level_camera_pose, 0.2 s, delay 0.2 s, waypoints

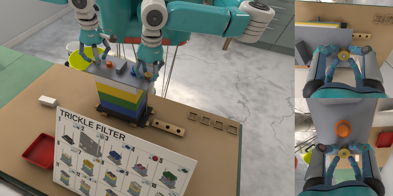R -172 413 540, 1 100 -1, -94 0 -35, 36, tips 0 -25 123, 25 0 123, 0 25 123, -25 0 123. L 25 414 462, -1 100 -1, 90 1 44, 37, tips 0 25 123, 25 0 123, 0 -25 123, -25 0 123. Base. Camera 702, 4 76 65, 100 -5 0
R457603385501600499406500465036t500500500i500500500m500500500r500500500 L506604365499600499590501544037t500500500i500500500m500500500r500500500 B500500500

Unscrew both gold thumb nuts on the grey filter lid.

R457603385501600500408500461026t500506500i495500500m500495500r505500500 L506604365499600499588501548024t500493500i493500500m500507500r505500500
